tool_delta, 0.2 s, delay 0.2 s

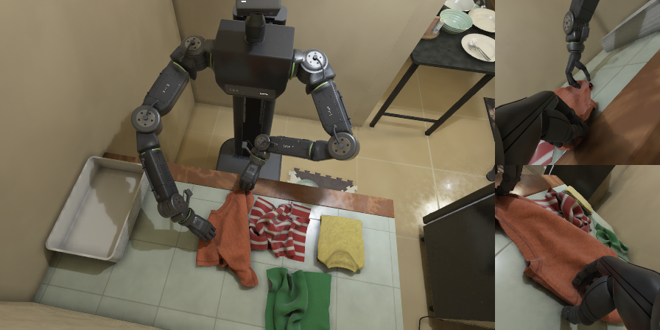R -135 1035 261, 2 100 -1, 89 -3 -45, 34, tips 13 16 105, 18 62 106, 4 62 105, -10 63 102, -23 65 92. L 1 1028 438, -22 94 -27, 39 34 86, 0, tips 12 -41 104, 18 -39 105, 3 -41 107, -11 -38 103, -24 -40 92. Base. Camera 1909, 2 89 46, 100 -2 0

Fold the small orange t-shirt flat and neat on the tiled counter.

R500502501500500500485t500508500i500491500m500493500r500493500l500493500 L500500500t505474485i497515493m502512494l500500500 B500500500
